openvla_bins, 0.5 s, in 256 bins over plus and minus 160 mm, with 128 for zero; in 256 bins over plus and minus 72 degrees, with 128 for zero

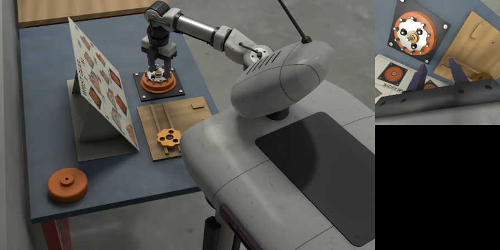R -94 -181 1777, -1 72 69, 84 38 -39, 50. Base. Camera 1208, 2 -73 -68

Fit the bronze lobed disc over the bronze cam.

144 190 62 128 102 103 227 128 128 128
